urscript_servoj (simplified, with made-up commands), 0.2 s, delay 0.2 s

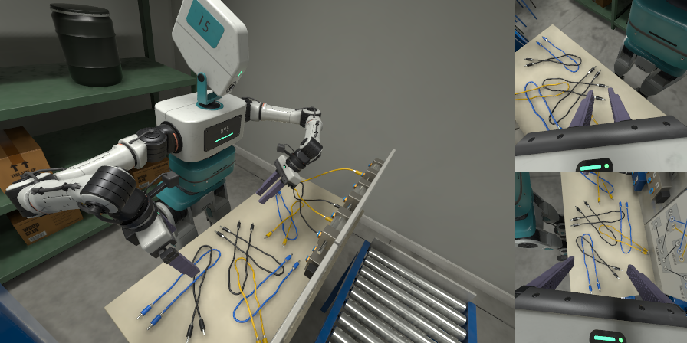R joints 80 87 -51 101 116 -104 -50, 374 -400 249, 12 38 -92, 95 -30 0, 128. L joints 96 26 -89 95 126 -77 -65, 367 -21 164, -37 -42 -83, -75 66 0, 35. Torso joints 370. Base. Camera 672 -615 764, -40 70 -59, 81 58 14
right: servoj([1.3898, 1.5160, -0.8834, 1.7642, 2.0216, -1.8198, -0.8688])
right: rq_move(0)
left: servoj([1.6735, 0.4538, -1.5616, 1.6570, 2.1960, -1.3494, -1.1328])
left: rq_move(186)
set_torso([0.370])
set_base([0.000, 0.000, 0.0000])

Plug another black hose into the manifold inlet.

right: servoj([1.3930, 1.5137, -0.8811, 1.7605, 2.0233, -1.8248, -0.8676])
left: servoj([1.5793, 0.0830, -1.5875, 1.3754, 2.1845, -1.5210, -1.5244])
set_torso([0.368])
set_base([0.000, 0.000, -0.0004])
